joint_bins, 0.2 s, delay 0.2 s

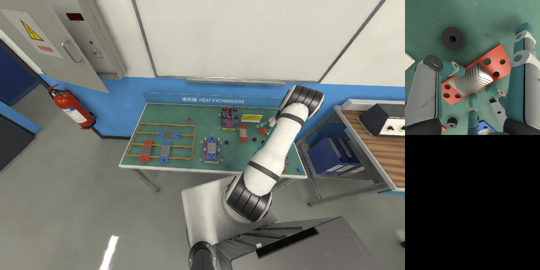R joints 51 57 78 0 45 149, 457 -494 9, 0 0 -100, -94 34 0, 55, tips 0 -35 138, 106 -34 135, 20 29 138, -20 29 138, -106 -34 136. Torso joints 692. Base. Camera 12 164 828, 56 -16 -82, -27 -96 0

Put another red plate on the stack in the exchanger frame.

128 123 130 128 131 128 64 128 129 127 126 128 128 128 126 128 129 127 127 130 128 129 128 128 128 128
